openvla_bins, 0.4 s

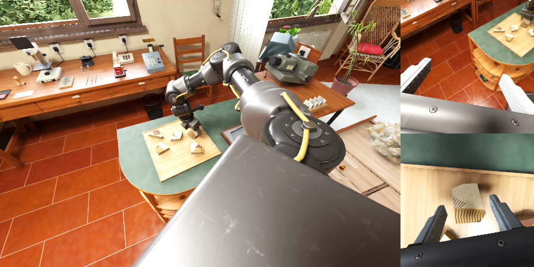R -32 -23 863, 23 44 87, 72 53 -46, 69. L -543 102 188, 6 -21 97, 91 41 4, 110. Base. Head -52 49. Camera 693, 0 -66 -75

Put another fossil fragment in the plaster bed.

131 135 142 128 127 127 160 128 128 128 128 128 128 255 128 128 128 128 128
